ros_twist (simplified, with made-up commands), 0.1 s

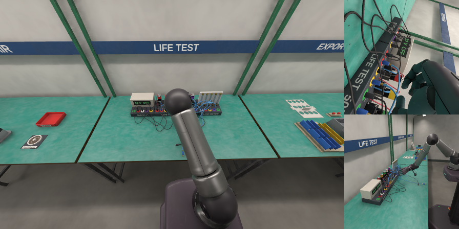R 662 113 125, 92 -4 -39, 7 100 7, 5, tips 18 32 105, 18 62 106, 6 43 72, -10 40 65, -21 39 58. Base. Camera 22 152 782, 67 -2 -74, -3 -100 0

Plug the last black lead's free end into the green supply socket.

twist: {linear: {x: -0.016, y: 0.001, z: 0.015}, angular: {x: 0.00, y: 0.00, z: 0.00}}
gripper: {position: 0.010}
thumb: {thumb_x: -0.003, thumb_y: -0.061, thumb_z: 0.025}
index: {index_x: -0.007, index_y: 0.049, index_z: 0.027}
middle: {middle_x: 0.000, middle_y: 0.001, middle_z: 0.015}
ring: {ring_x: 0.000, ring_y: 0.000, ring_z: 0.020}
little: {little_x: -0.005, little_y: 0.000, little_z: 0.018}
cmd_vel: {linear: {x: 0.000, y: 0.000}, angular: {z: 0.00}}
